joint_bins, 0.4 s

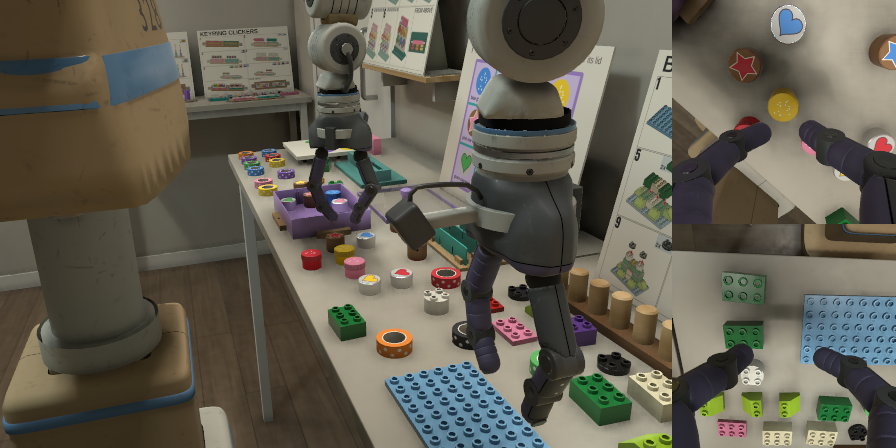R joints 108 51 -123 123 -68 -1 69, 312 -331 117, 0 0 -100, 0 100 0, 43, tips 0 -30 146, 0 29 146. L joints 92 21 -110 109 -71 -5 -41, 334 175 78, 0 0 -100, 79 -62 -1, 19, tips 0 19 146, 0 -17 147. Torso joints 589. Base. Camera 111 -656 363, 23 92 -33, 96 -26 -5

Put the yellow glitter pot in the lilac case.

128 128 128 128 128 128 128 87 128 128 128 128 128 128 112 125 120 113 139 115 116 87 128 130 128 128 126 128 128 128 128 128
